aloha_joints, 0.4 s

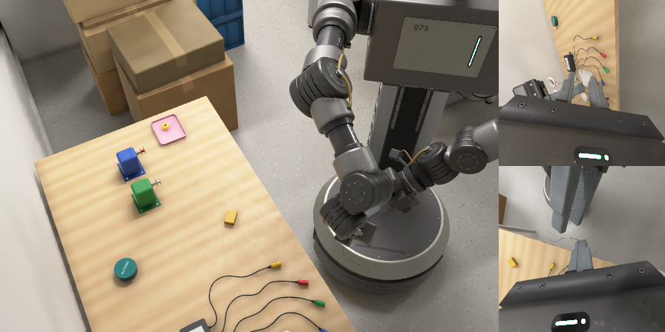R joints 106 5 -130 56 -74 59 158, 582 -149 237, -38 20 -91, 38 92 4, 0. L joints 114 -2 -133 105 -3 -21 -159, 534 -138 250, 36 -69 -62, -2 66 -75, 27. Torso joints 781. Camera 1253 -224 1383, -57 -15 -81, -20 98 -3
[1.981, -0.028, -2.319, 1.832, -0.059, -0.367, -2.782, 0.24, 1.848, 0.093, -2.269, 0.970, -1.295, 1.026, 2.753, 0.00, 0.781]

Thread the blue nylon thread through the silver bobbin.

[1.962, -0.065, -2.315, 1.815, -0.082, -0.430, -2.757, 0.22, 1.848, 0.094, -2.270, 0.970, -1.294, 1.026, 2.752, 0.00, 0.781]
